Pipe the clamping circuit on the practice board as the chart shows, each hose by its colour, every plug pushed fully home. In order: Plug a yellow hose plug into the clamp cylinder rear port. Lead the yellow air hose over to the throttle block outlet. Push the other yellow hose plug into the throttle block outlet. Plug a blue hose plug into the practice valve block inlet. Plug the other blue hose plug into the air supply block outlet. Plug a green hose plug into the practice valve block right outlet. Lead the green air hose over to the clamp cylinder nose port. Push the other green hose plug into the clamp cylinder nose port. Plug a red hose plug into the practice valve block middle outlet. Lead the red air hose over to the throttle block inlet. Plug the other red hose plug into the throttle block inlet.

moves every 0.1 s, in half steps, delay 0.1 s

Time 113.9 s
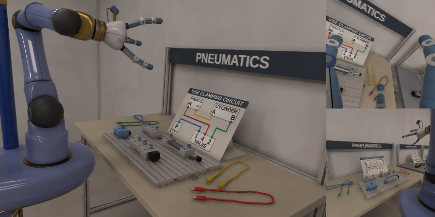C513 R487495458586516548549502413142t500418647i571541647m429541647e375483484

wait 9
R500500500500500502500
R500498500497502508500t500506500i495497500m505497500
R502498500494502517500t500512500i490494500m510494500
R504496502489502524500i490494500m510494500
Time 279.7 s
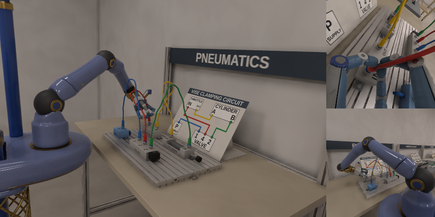C513 R486587570555546430421500438003t500486633i507503634m495504634e432515548

Ri494497499
Rt500502499i497499498
Rt500506496i493497493m509495493
Rt500510494i488494489m515493488
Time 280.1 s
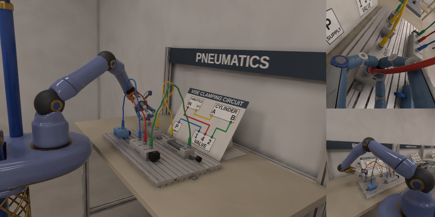C513 R487588569555546430421500438002t500486633i505502634m493503635e432515549

Rt500507496i489495491m513494490
Rt500503499i492498495m509497494
hold
hold
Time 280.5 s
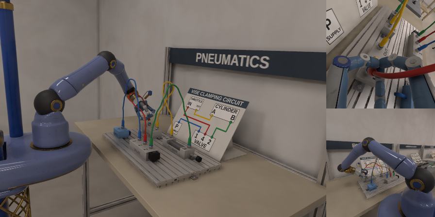C513 R487588569555546430421500438000t500490631i505501633m494501633e432515549

Rt500503498
hold
hold
hold
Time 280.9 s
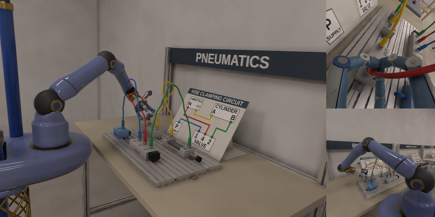C513 R487588569555546430421500438000t500490632i505501633m494502633e432515549

hold
hold
hold
hold
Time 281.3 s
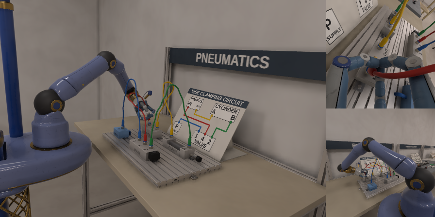C513 R487588569555546430421500438000t500490631i505501633m494502633e432515549

hold
hold
hold
hold
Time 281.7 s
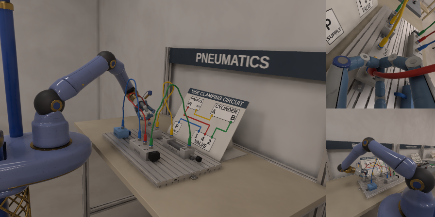C513 R487588569555546430421500438000t500490631i505501633m494502633e432515549

hold
hold
hold
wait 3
Ri492497494
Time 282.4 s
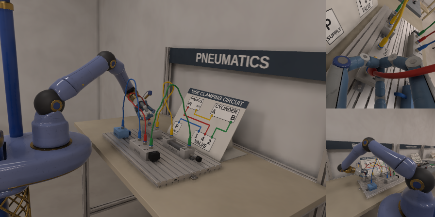C513 R487588569555546430421500438000t500490631i505501633m494502633e432515549

hold
Rm509496494
Ri491497494
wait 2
Rt500504498m510496493
